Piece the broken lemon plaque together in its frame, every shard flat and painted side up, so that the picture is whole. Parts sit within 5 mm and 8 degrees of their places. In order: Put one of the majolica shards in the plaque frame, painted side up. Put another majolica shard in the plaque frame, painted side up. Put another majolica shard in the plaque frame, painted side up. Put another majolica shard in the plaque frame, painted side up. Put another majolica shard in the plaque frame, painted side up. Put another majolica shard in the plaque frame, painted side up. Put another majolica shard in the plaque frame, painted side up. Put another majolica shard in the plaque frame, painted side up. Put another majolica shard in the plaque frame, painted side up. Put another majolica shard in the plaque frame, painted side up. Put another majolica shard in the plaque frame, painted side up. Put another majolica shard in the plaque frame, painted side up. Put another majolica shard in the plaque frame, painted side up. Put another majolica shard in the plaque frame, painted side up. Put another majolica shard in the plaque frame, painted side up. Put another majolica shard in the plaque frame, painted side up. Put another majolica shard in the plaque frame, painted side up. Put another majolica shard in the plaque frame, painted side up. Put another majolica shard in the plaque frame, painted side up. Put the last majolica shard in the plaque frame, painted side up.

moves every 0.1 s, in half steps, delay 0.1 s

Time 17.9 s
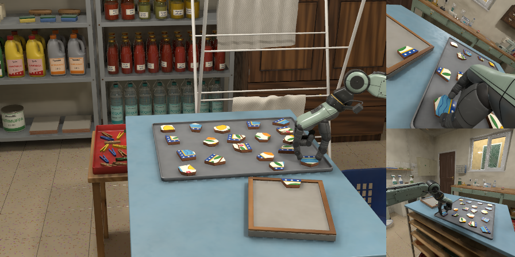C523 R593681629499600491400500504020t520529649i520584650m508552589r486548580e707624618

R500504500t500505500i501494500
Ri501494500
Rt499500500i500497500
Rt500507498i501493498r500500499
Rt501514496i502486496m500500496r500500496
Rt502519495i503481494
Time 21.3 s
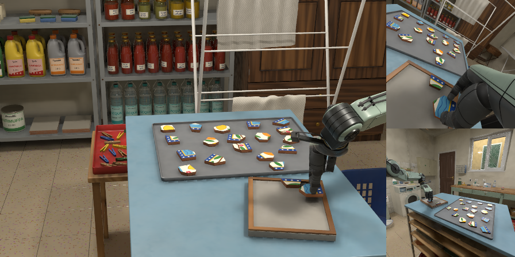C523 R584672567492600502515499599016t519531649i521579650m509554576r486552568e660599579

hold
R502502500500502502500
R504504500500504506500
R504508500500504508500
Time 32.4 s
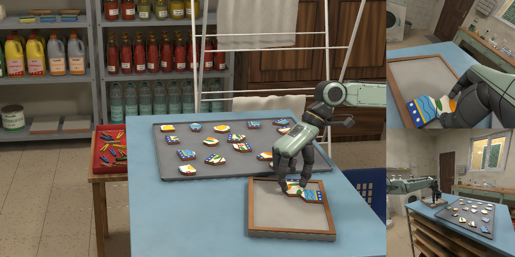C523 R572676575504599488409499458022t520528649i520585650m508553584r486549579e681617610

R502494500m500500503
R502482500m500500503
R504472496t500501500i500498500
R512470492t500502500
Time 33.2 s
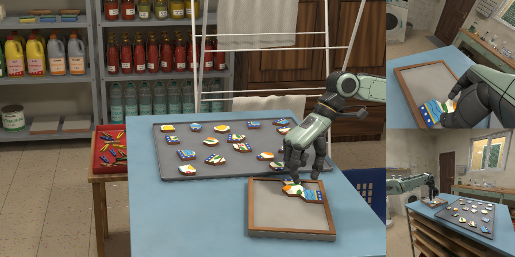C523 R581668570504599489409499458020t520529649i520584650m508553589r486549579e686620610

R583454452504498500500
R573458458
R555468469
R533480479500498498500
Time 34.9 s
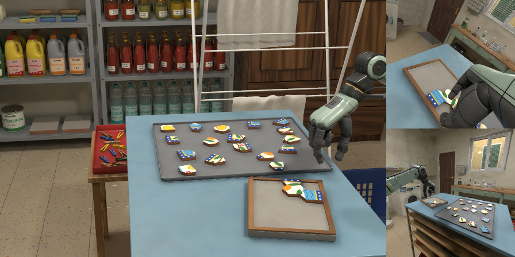C523 R594657580503600491405500470020t520529649i520583650m508553589r486549579e701623615

R500500502 B500500439
B500500436
B500500435
B500500435
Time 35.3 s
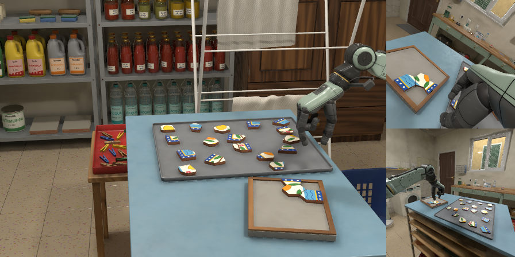C523 R589657607501600491401500488020t520529649i520583650m508553589r486549579e701623622

B500500437
B500500439
B500500443
B500500448
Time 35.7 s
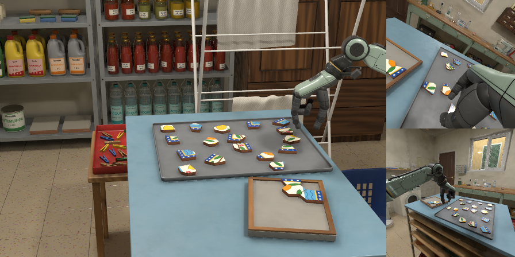C523 R590657636499600490400500508020t520529649i520583650m508553589r486549579e703623629

B500500454
B500500461
B500500469
R498500498 B500500477
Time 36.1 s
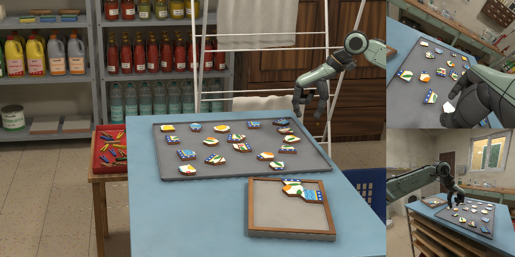C523 R595657657498600490402500522020t520529649i520583650m508553589r486549579e705623634

B500500486
R498498496
B506500503
R500500500 B517500510
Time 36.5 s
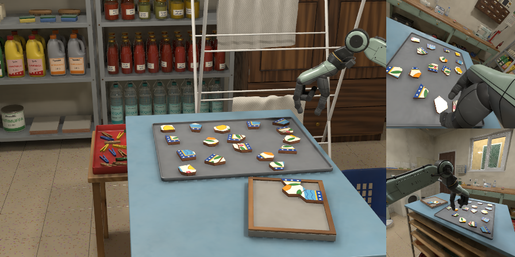C523 R597656664497600491404500527020t520529649i520583650m508553589r486549579e705623635

B530500518
B540501524
R492506502 B547501529
B552502531
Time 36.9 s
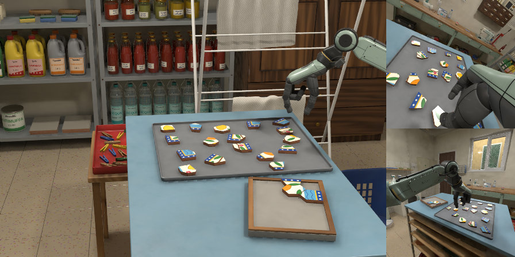C523 R585656663498600491402500522020t520529649i520583650m508553589r486549579e695623640

B555502533
B554502531
B551501529
B545501525
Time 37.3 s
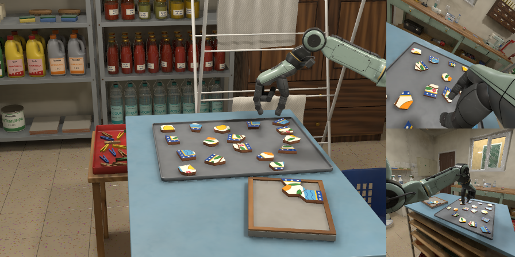C523 R561657661499600491401500512020t520529649i520583650m508553589r486549579e673623649

R502498500 B536501521
B524501515
B512500507
hold
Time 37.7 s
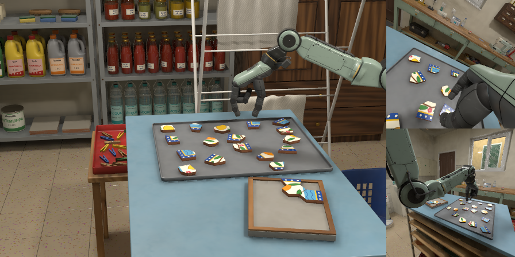C523 R545657658500600490400501506020t520529649i520583650m508553589r486549579e658623653

R506496500
hold
hold
R498502500500498500500i500498500
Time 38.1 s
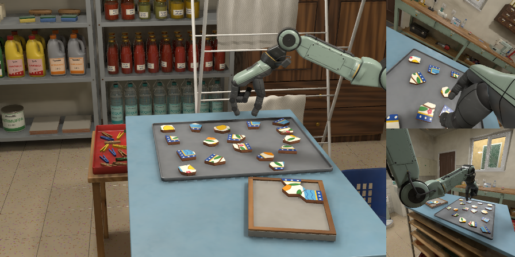C523 R545656658499600490400500505020t520529649i520583650m508553589r486549579e657623653

R502504496500492500500t500501500i500497500
R508506490500482500500t500505499i501494499m500500499r500500499
R514512482500466500500t500501500i500499500m500500501r500500501
R517520474500450500500t500501500i500501500r500500501
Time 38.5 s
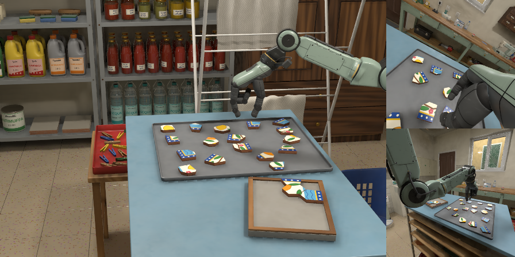C523 R545657657500600491400500498017t520530649i520580650m508553589r486549579e657623654

R519526468500436500500
R521528463500428500500
R525530461500424498500
R527532457500418498500
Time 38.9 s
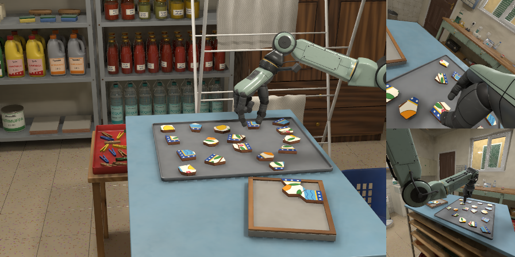C523 R550662650504600493411500454017t520531649i520581650m508553590r486549580e655623655

R527532455498416500500
R527532455498416500500
R525530459498422498500
R523524465500434498500
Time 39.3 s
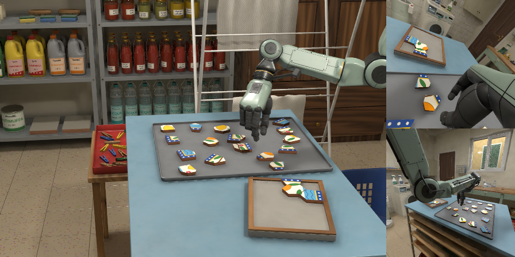C523 R556670641507600497455500411017t520531649i520581650m508553590r486549580e645620656

R517518476500452498500
R512510484500470498500
R506504492500486500500
R502502496498494500500
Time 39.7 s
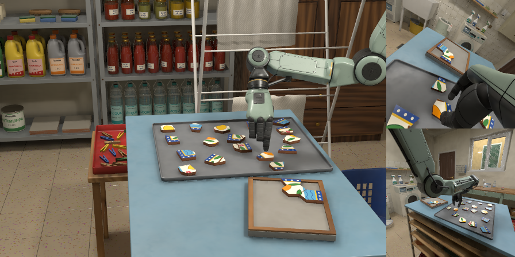C523 R560674635509600500491501400017t520531649i520581650m508553590r486549580e638618655

hold
hold
R500508500
R502518500
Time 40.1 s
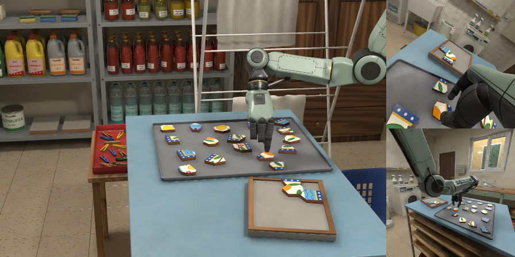C523 R560674635508600499494500400017t520531649i520581650m508553590r486549580e637618655

R502522500500502500500
R502522500
R500518500
R500514500t500501500i500498500
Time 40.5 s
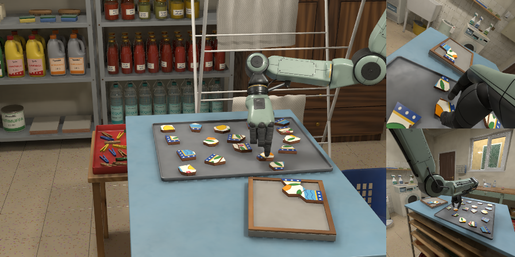C523 R560679635509600499493500400017t520531649i520581650m508553590r486549580e637618655

Rt500505500i501495500
R500504500
R500502500t500504500i501495500
Rt500504500i500495500
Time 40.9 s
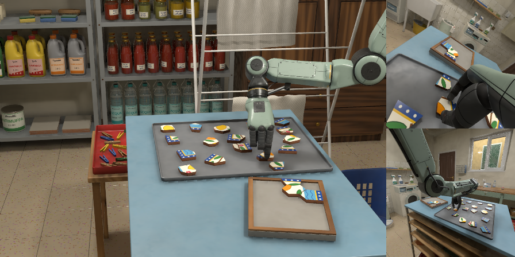C523 R560680635509600499493500400012t520534649i521578650m508553590r486549580e637618655

R500504500t500504500i500494500
Rt500501500i500498500
Rt500507498i501492498m500500498r500500498
Rt501514496i502486495m500499496r500500496
Rt502519494i503482493
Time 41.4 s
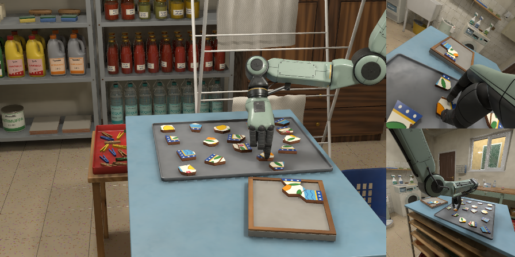C523 R560680635508600499493500400010t520535649i521575651m508553590r486549580e637618655

Rm500500496r500500496
R500502502m500500496r500500497
R502488502m500500496r500500497
R502472500m500500496r500501497
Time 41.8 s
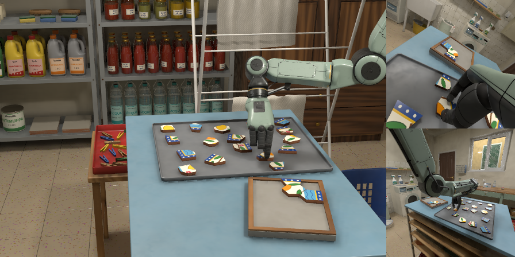C523 R560680635508600499493500400010t520535649i521576650m508552584r486549575e637618655

R500462492500508500500
R500464484500518498500m500500496r500501497
R501466472498532498500
R501468458498548500500m500501497r500501497
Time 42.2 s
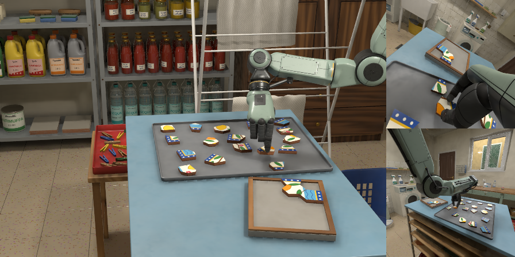C523 R560673633509600499487500401010t520535649i521575650m508552580r486550571e640619655

R503478448500560500500
R503490444500566500500
R503496446500564502500m500501499r500501499
R503498450500558502500
